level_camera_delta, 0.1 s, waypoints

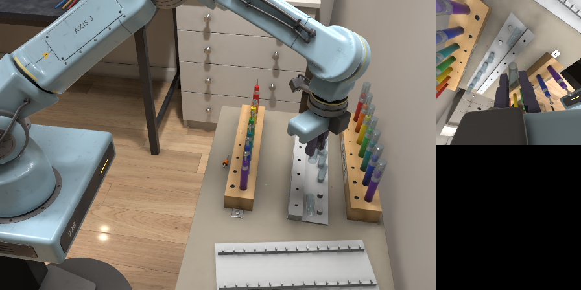R 197 531 593, 0 100 0, -78 0 -63, 17. Camera 684, 0 67 74, 100 -1 0

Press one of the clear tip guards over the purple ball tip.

R450480500500500500483
